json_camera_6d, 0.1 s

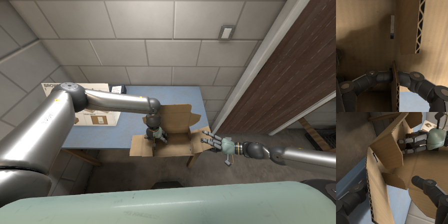R 215 189 642, -85 4 53, -42 -66 -62, 62, tips 0 -42 145, 23 103 129, 0 38 147, -23 102 129. L -87 181 732, -6 63 77, -100 -3 -6, 0, tips 0 11 129, 23 -80 144, 0 -5 130, -23 -84 142. Base. Head -3 52. Camera 707, 0 -62 -79
{"right": {"position": [0.215, 0.189, 0.642], "rotation": [-0.322, 0.750, -0.578, -0.419, -0.660, -0.623], "gripper": 0.062, "thumb": [0.000, -0.042, 0.145], "index": [0.023, 0.103, 0.129], "middle": [0.000, 0.038, 0.147], "ring": [-0.023, 0.102, 0.129]}, "left": {"position": [-0.087, 0.181, 0.732], "rotation": [0.011, 0.773, -0.634, -0.998, -0.031, -0.055], "gripper": 0.000, "thumb": [0.000, 0.011, 0.129], "index": [0.023, -0.080, 0.144], "middle": [0.000, -0.005, 0.130], "ring": [-0.023, -0.084, 0.142]}, "base": [0.000, 0.000, 0.000], "head": [-0.054, 0.906]}

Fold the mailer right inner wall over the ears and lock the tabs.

{"right": {"position": [0.203, 0.174, 0.627], "rotation": [-0.214, 0.770, -0.602, -0.325, -0.637, -0.699], "gripper": 0.060, "thumb": [0.000, -0.040, 0.145], "index": [0.023, 0.103, 0.129], "middle": [0.000, 0.038, 0.147], "ring": [-0.023, 0.103, 0.129]}, "left": {"position": [-0.087, 0.189, 0.742], "rotation": [0.033, 0.779, -0.626, -0.990, -0.061, -0.127], "gripper": 0.000, "thumb": [0.000, 0.002, 0.123], "index": [0.023, -0.078, 0.145], "middle": [0.000, 0.011, 0.120], "ring": [-0.023, -0.078, 0.145]}, "base": [0.000, 0.000, 0.000], "head": [-0.057, 0.904]}
